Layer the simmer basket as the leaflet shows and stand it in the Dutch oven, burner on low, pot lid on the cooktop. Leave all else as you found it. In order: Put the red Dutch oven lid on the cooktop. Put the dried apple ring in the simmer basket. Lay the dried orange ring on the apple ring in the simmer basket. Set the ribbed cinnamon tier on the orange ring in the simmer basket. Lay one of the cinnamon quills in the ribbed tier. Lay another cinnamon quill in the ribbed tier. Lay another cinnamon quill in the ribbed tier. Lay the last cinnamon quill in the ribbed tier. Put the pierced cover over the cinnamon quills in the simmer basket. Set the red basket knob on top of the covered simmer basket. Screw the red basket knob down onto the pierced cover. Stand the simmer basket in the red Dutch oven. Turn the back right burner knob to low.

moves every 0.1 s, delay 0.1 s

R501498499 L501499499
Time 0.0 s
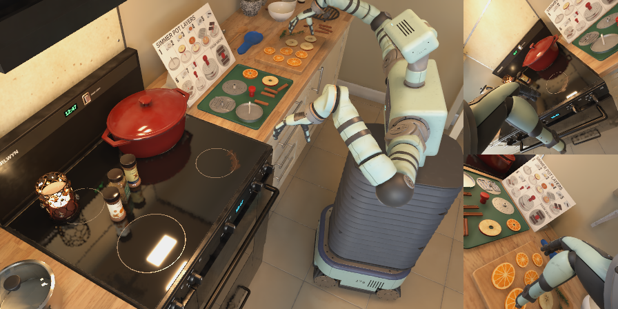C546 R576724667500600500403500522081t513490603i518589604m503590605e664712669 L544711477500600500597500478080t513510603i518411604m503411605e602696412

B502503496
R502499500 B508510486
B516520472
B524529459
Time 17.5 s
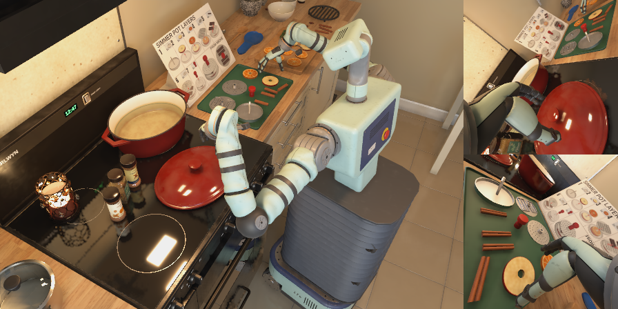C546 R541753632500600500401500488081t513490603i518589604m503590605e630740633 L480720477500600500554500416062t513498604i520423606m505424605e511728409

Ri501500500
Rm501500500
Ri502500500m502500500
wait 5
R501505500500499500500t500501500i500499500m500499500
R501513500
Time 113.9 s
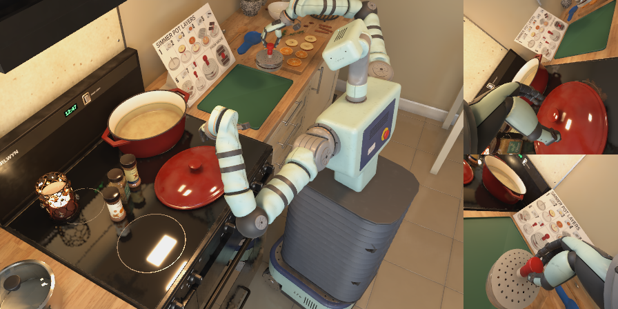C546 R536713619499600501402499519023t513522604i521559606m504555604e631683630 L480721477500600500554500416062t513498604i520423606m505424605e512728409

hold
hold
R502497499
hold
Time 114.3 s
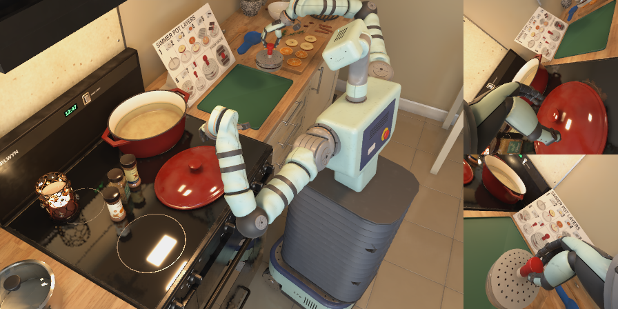C546 R537713619499600501402499519023t513522604i521559606m504555604e631683630 L480720477500600500554500416062t513498604i520423606m505424605e512728409

hold
hold
Rt501523492i497482494m501492497 B500499503
B500498510
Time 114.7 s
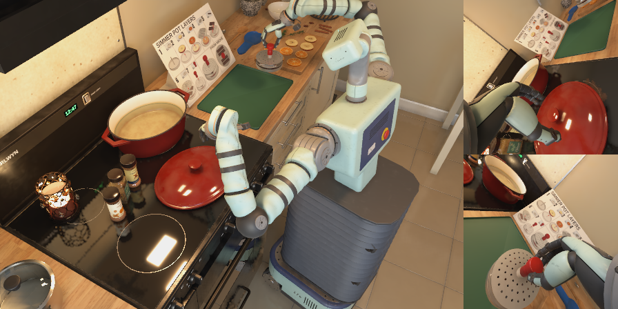C546 R536713618499600501402499518023t513522604i520559606m504555604e631683630 L480721477500600500555500416062t513498604i520423606m505424605e512728409

R502497499 B499498517
B499497523
B499495529
B498493536
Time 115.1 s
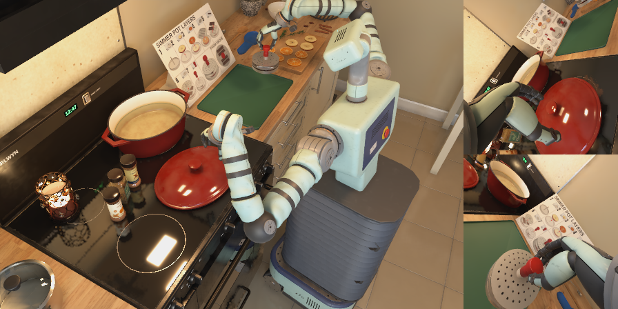C546 R530713614499600501401499512023t511522604i520558606m505556605e623683632 L483721469500600500560500420062t513498604i520423606m505424605e520728404

B498493542
B498492548
B498491553
Rt504524492 B498490559
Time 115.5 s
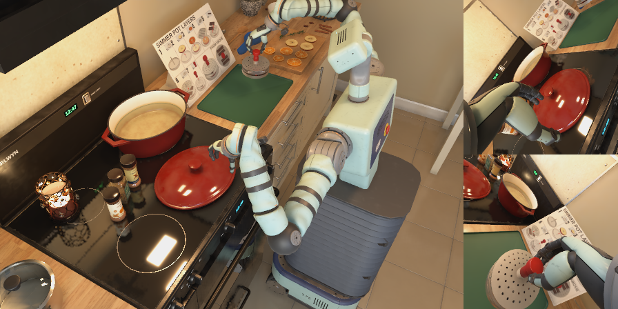C546 R518713603499600501400499497023t511522604i520558606m505556605e607683635 L493721453500600500571500430062t513498604i520423606m505424605e538728394

B498489563
B498489567
B497488571
B497487575
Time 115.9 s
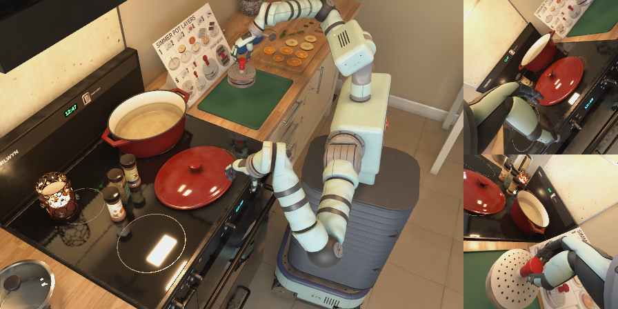C546 R503713586499600500403499477023t512521604i520558606m505556605e584683635 L509721433500600500584500446062t513498604i520423606m505424605e566728385

R502497500 B497487578
B498487579
B498486581
B497486583
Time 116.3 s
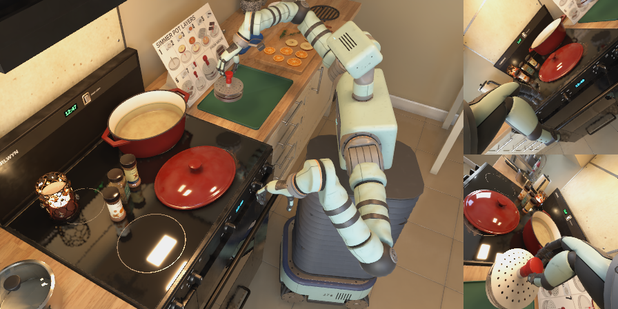C546 R490713561499600500411499454023t512521604i520558606m505556605e557683629 L534721415500600500595500468062t513498604i520423606m505424605e600728382

B497486583
B497486583
B497486582
B497486582
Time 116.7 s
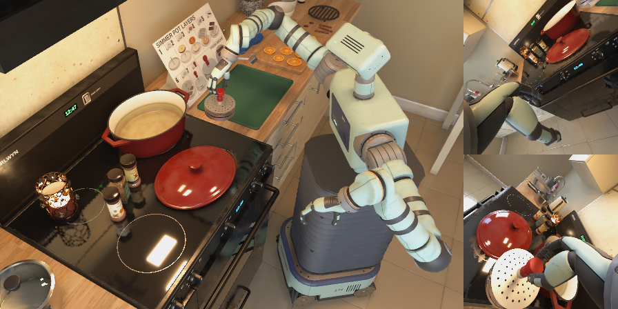C546 R485713533499600500426499433023t512521604i520558606m505556605e532683616 L564721403500600500600500493062t513498604i520423606m505424605e636728387

B498486580
B498487577
B497488575
B497488572
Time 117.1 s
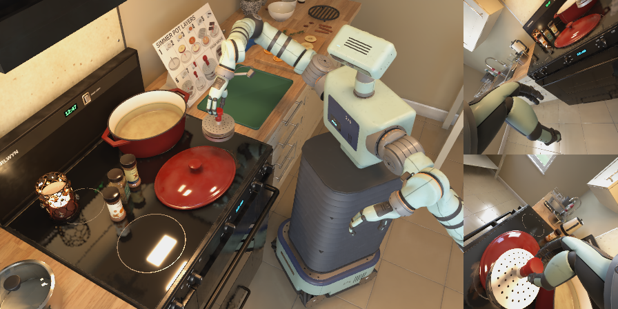C546 R485713506499600500444499417023t512521604i520558606m505556605e512683597 L593721398500600500599500517062t513498604i520423606m505424605e668728401

B498488568
B498489563
B498490559
B498491554
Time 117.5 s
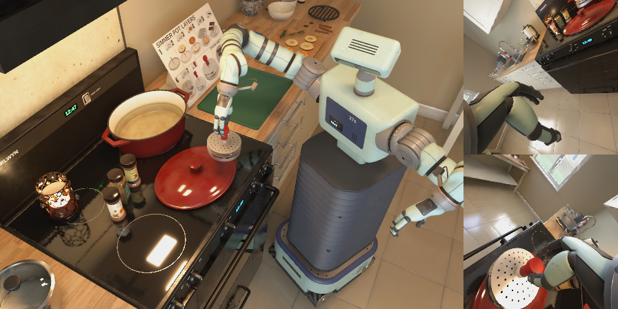C546 R491713484499600500462499408023t512521604i520558606m505556605e498683579 L618720401500600500593500536062t513498604i520423606m505424605e691728418

B498492549
B498493543
B498494537
B499495531
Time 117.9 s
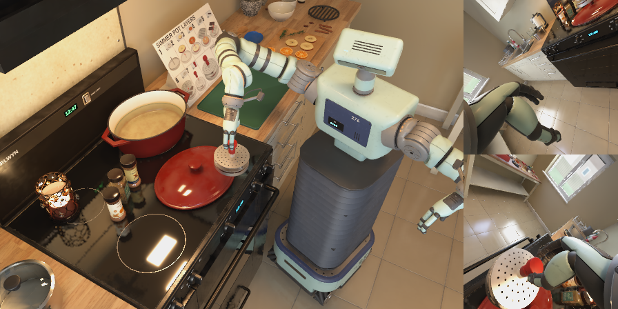C546 R497713470499600499475499403023t512521604i520558606m505556605e492683566 L635721405500600500587500548062t513498604i520423606m505424605e704728431

B499496524
Rt505524492i497482494 B499497517
B500498511
hold
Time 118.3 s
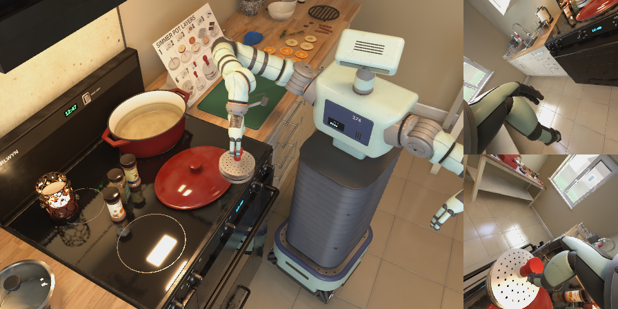C546 R501713465499600499480499402023t513521604i520558606m505555605e490683559 L641720407500600500585500553062t513498604i520423606m505424605e709728438

hold
hold
Rt502524491m500493497
hold
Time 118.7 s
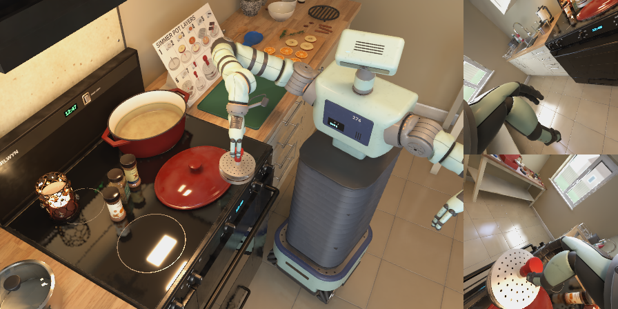C546 R501713465499600499480499402023t514521604i520558606m505555604e490683559 L641721407500600500584500554062t513498604i520423606m505424605e709728438

hold
hold
hold
hold
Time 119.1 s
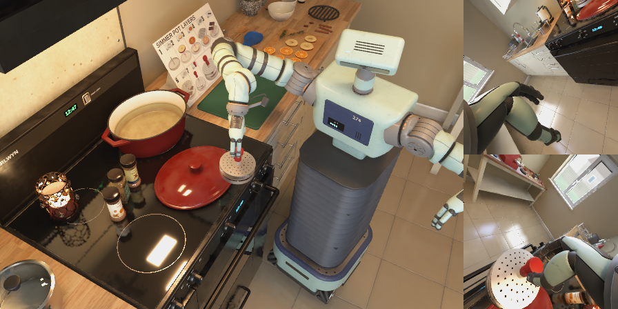C546 R501713465499600499480499402023t514521604i520558606m505555605e490683559 L641721407500600500584500553062t513498604i520423606m505424605e709728438

hold
R500491502t501524491
R498485505500502500500
R488484514500507500500
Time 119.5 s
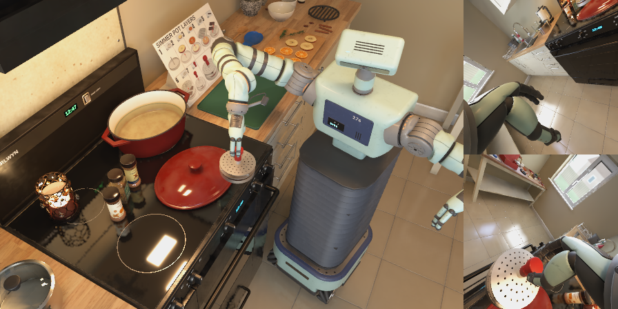C546 R500711465499600500479499402023t513521604i520558606m505555605e490682560 L641721407500600500584500553062t513498604i520423606m505424605e709728438

R478486523500512500500
R469491531500517500500
R464496535500519500500
R462498536500520500500
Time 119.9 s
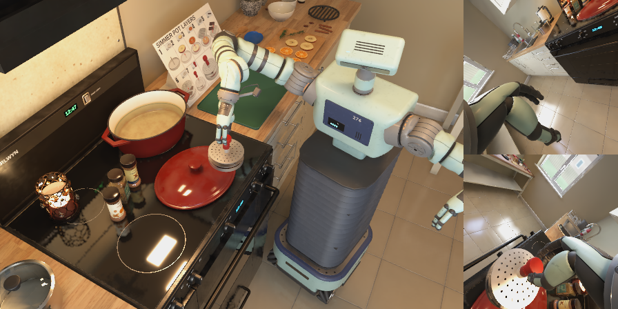C546 R487708477500600500457499410023t513521604i520558606m505555605e491682571 L642720407500600500584500553062t513498604i520423606m505424605e709728438

R462498536500521500500
R463498536500521500500
R464499536500520500500
R463499536500520501500
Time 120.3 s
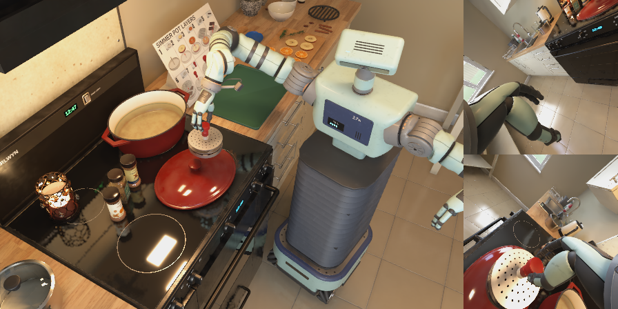C546 R470709492500600499431499427023t512521604i520558606m505555605e493684582 L641720407500600500584500553062t513498604i520423606m505424605e709728438

R462498536501521501500
R463498536501521500500
R463498536500520500500
R463498536500520501500
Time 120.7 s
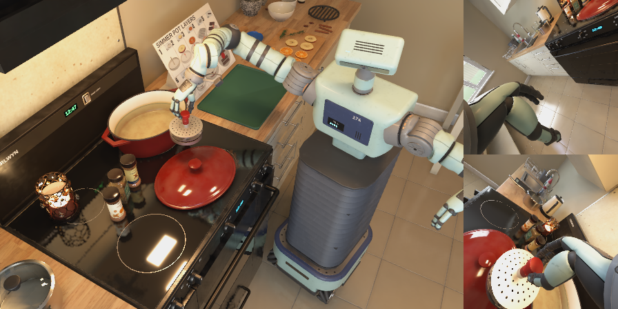C546 R453710508500600499412500452023t512521604i520558606m505555605e495686589 L641720407500600500584500553062t513498604i520423606m505424605e709728438

R463498536500521501500
R464498535500521500500
R464498535501520500500
R463498535501520501500
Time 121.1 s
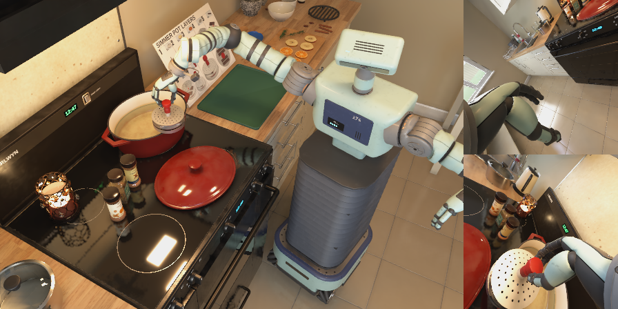C546 R436711524501600500402501482023t512521604i520558606m505555605e495687591 L641720407500600500584500553062t513498604i520423606m505424605e709728438

R464498534500520501500e498498494
R468498531500518500500
R473497527500516501500
R481497519501512501500
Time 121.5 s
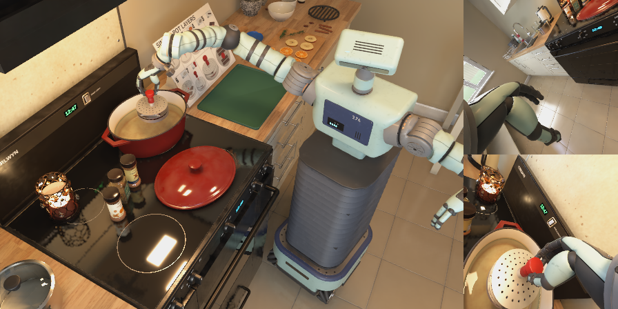C546 R421711537501600499400501509023t512521604i520558606m505555605e494687588 L641720407500600500584500553062t513498604i520423606m505424605e709728438

R488496512501507501500
R495496506500503501500
hold
R502496500
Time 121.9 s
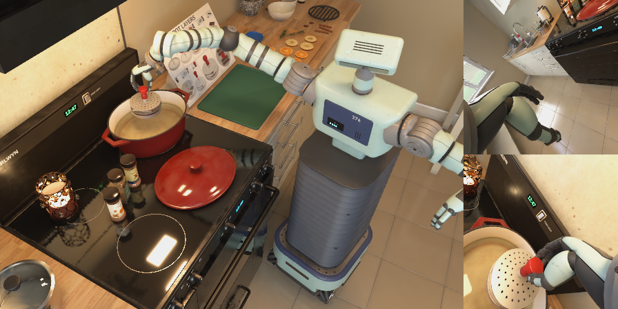C546 R417711541500600500401500516023t512521604i520558606m505555605e493687587 L641720407500600500584500553062t513498604i520423606m505424605e709728438

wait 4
R502496500
hold
R503495499
hold
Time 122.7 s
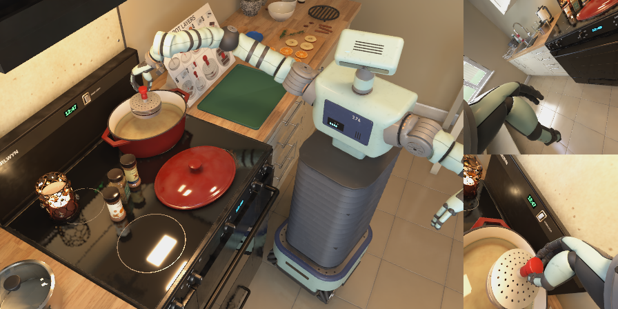C546 R417711540500600500401500516023t512521604i520558606m505555605e493687587 L641720407500600500584500553062t513498604i520423606m505424605e709728438

hold
R502495500
hold
hold
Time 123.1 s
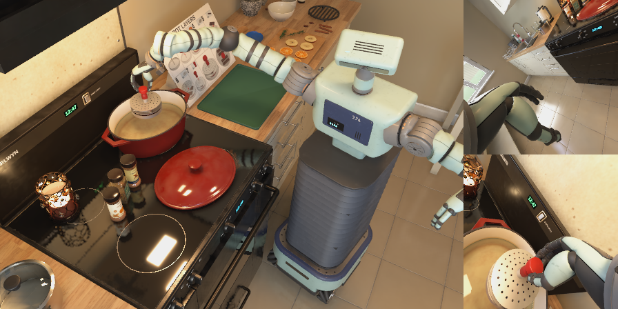C546 R417711540500600500401500516023t512521604i520558606m505555605e493687587 L641720407500600500584500553062t513498604i520423606m505424605e709728438

hold
hold
hold
R503502500
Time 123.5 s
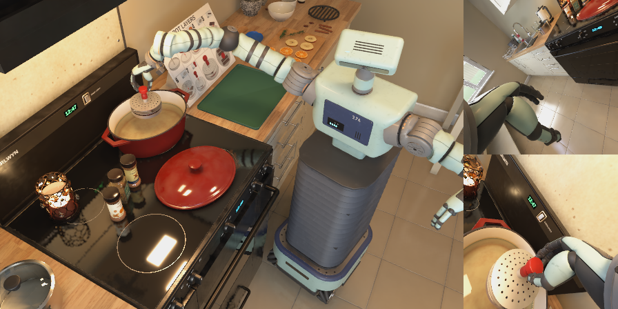C546 R417711540500600500401500516023t512521604i520558606m505555605e493687587 L641720407500600500584500553062t513498604i520423606m505424605e709728438

R503510500
R504519500
R505527500
R505531500
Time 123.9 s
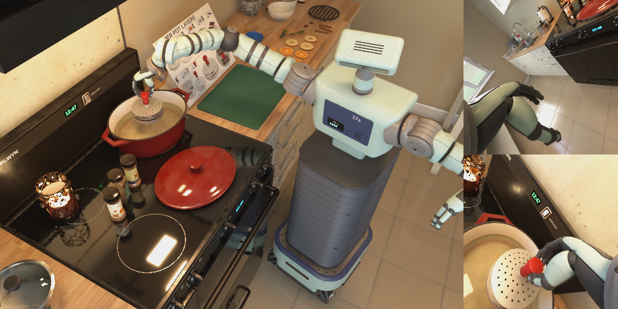C546 R419721540500600500401500516023t512521604i520558606m505555605e494690589 L641720407500600500584500553062t513498604i520423606m505424605e709728438

R505532500
R505532499
R505530499
R504523500
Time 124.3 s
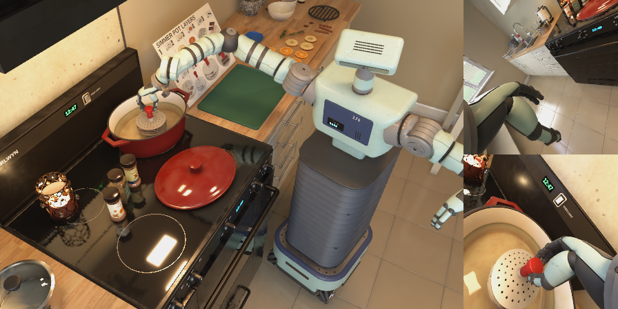C546 R420736539500600500401500516023t512521604i520558606m505555604e494692592 L641720407500600500584500553062t513498604i520423606m505424605e709728438

R503516500
R502510500
R502506500t501518494i498485495m500495498
R502502501t500506499i499495499m500498500
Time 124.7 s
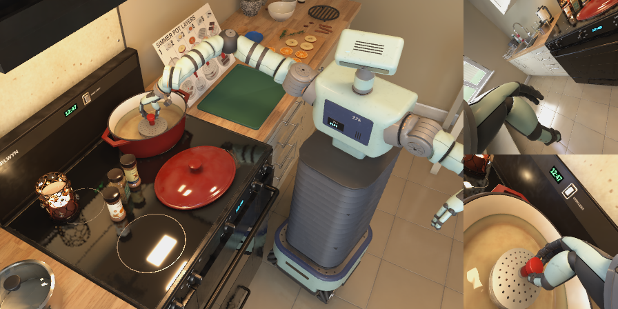C546 R420743539500600500401500516023t512521604i520558606m505555605e494693592 L641720407500600500584500553062t513498604i520423606m505424605e709728438

Rt500499500i500501500m500501500
Ri500502500
Rt500499500i500502500m500502500
Rt500498500i500502500m500502500
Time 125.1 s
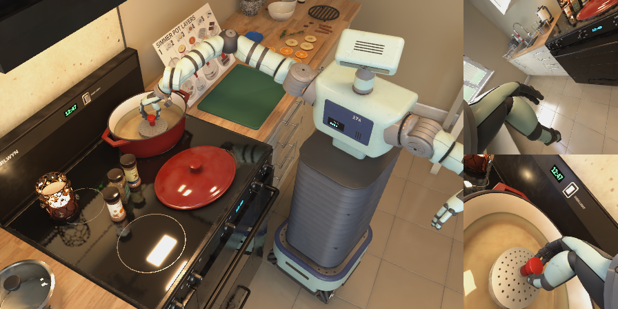C546 R421743539500600500401500516027t512519604i520561606m504557605e494693592 L641720407500600500584500553062t513498604i520423606m505424605e709728438

Rt500494500i500505500m500506500
Rt501490500i500509500m501511500
Rt501492500i500506499
hold
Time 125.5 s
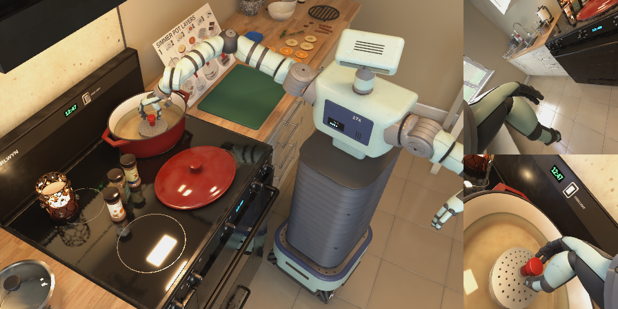C546 R421743539500600500401500516044t513511604i520568606m505567605e494694592 L641720407500600500584500553062t513498604i520423606m505424605e709728438

hold
hold
hold
hold
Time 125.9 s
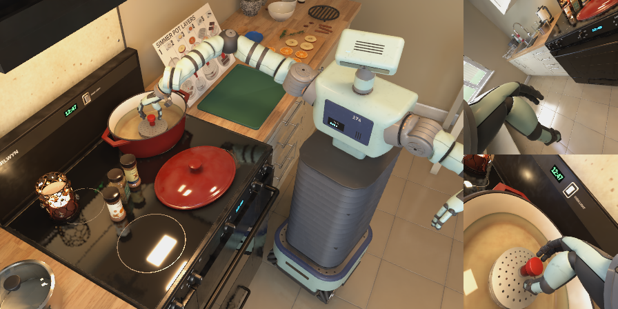C546 R421743539500600500401500516047t513510604i520568605m505569605e494694592 L641720407500600500584500553062t513498604i520423606m505424605e709728438

hold
hold
R500499501
hold
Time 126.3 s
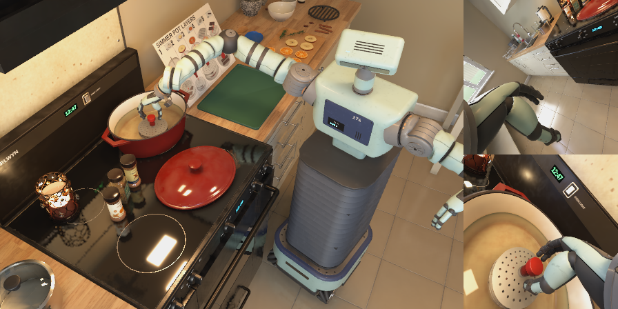C546 R420743539500600500401500516047t513510604i520568605m505569605e494694592 L641720407500600500584500553062t513498604i520423606m505424605e709728438

R500499501
hold
hold
R501489501
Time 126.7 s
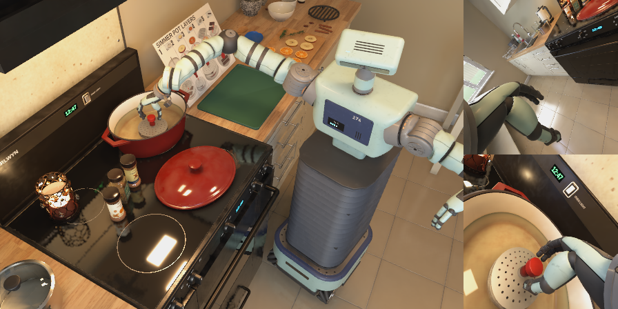C546 R420743539500600500401500516047t513510604i520568605m505569605e494694592 L641720407500600500584500553062t513498604i520423606m505424605e709728438

R501478501
R502465499
R505457496501499500500t500504500i500497500m500498500
R516468483503496501500t500506500i500495500m500495500e500491493
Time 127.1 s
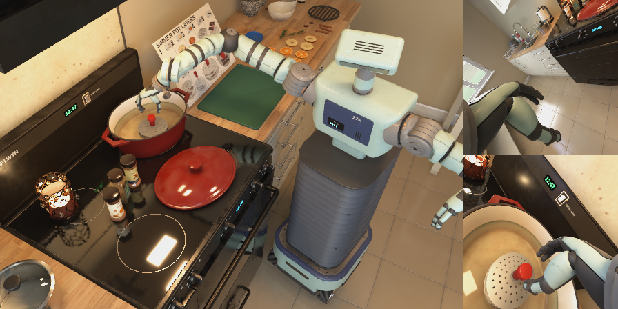C546 R421730538500600500401500515046t513510604i520568605m505569605e494691591 L641720407500600500584500554062t513498604i520423606m505424605e709728438

R527487469505492502500i500495500
R532500462506490503500t500505500i500495500m500495500
R534508460506490503500t500501500i500499500m500498500
R534510460506490503500t500506499i499498500m500497499
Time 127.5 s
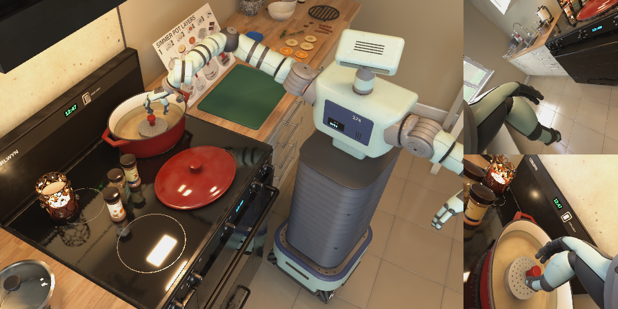C546 R434729523495600508400495501034t513516604i520562605m505563605e493690587 L641720407500600500584500554062t513498604i520423606m505424605e709728438

R534510461505490502500t500501500i500499500m500498500
R534510461505490502500t500506499i500498500m500497500
R534511461506490502500t501515497i499493499m500493499
R534511461506490502500t500502500i500499500m500499500e494495469
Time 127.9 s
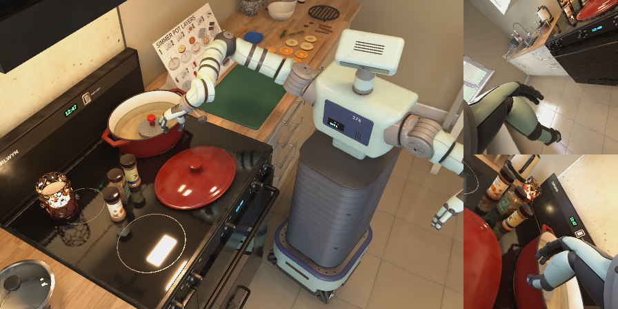C546 R449734505489598516401491485024t513523603i520560605m505559605e489689576 L641720407500600500584500554062t513498604i520423606m505424605e709728438

R535511461505489502500t499495501m500502501
R535510461505489502500
R534510462506490502500
R534510462506490503500
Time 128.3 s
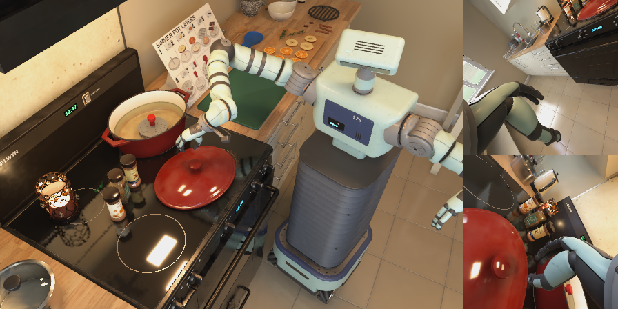C546 R464739488482596523405490469029t512519604i520560605m505561605e488688560 L642720407500600500584500554062t513498604i520423606m505424605e709728438

R534510462505489503500
R537508464506489503500
R541506467506488503500
R545504473507487503500
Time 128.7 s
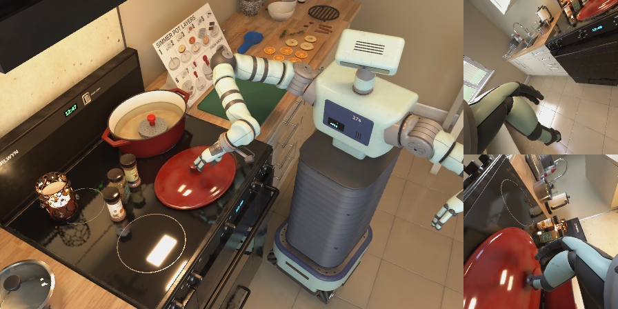C546 R480743471473592528413489452030t512518604i520560605m505561605e490688541 L642721407500600500584500554062t513498604i520423606m505424605e709728438

R548500479507487503500
R550497486508486503500
R552494492508485503500
R553494497508485503500
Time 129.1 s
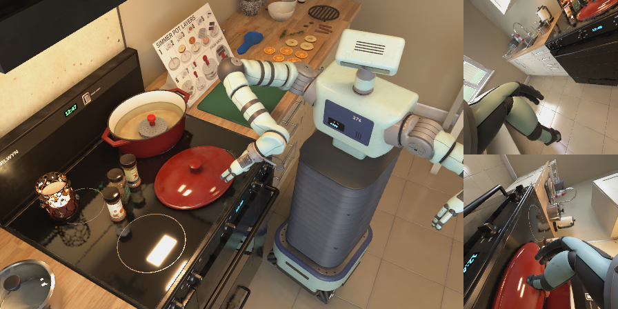C546 R502743464461587532426491433030t512518604i520560605m505561605e498683527 L642721407500600500584500554062t513498604i520423606m505424605e709728438

R552496503508486504500
R548503515508486504500
R541511526508486503500
R532520532507489502500
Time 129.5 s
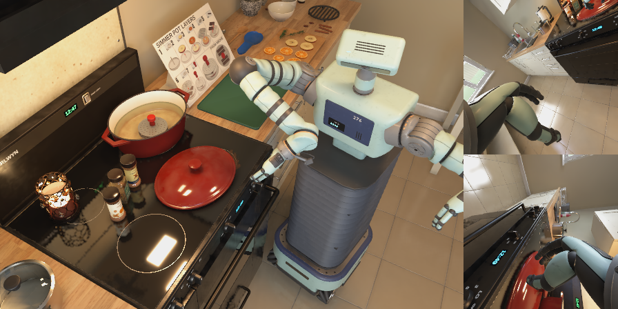C546 R523744470448580532443496418030t512518604i520560605m505561605e507676519 L642721407500600500584500554062t513498604i520423606m505424605e709728438

R524530533506492502500e508507484
R515539524504494501500
R507543513502497500500
R503536506
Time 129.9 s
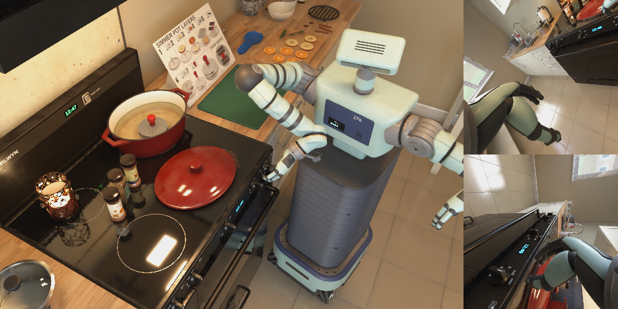C546 R530761480443576531451499413030t512518604i520560605m505561605e510683510 L642720407500600500584500553062t513498604i520423606m505424605e709728438

R501524503
R500511502500500499500
hold
hold
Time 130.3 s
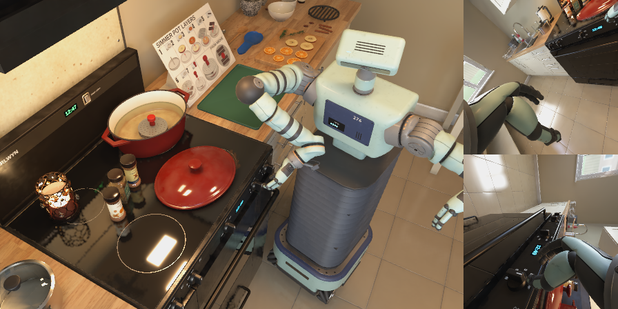C546 R530767480444576532451500413030t512518604i520560605m505561605e511687507 L642721407500600500584500553062t513498604i520423606m505424605e709728438

hold
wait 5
R500499502
R499499502
hold
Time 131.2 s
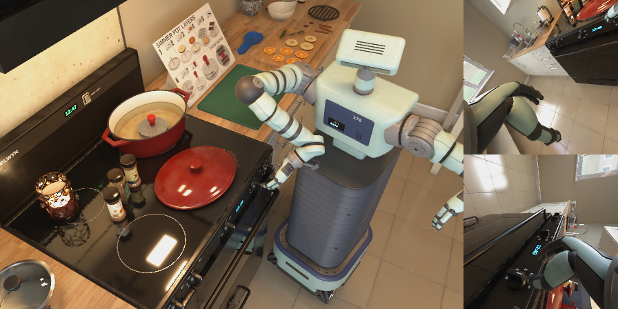C546 R530767480444577532451500413030t512518604i520560605m505561605e510687508 L642721407500600500584500553062t513498604i520423606m505424605e709728438

hold
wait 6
R496505505e494508502
R492511508e489514504
R488516511
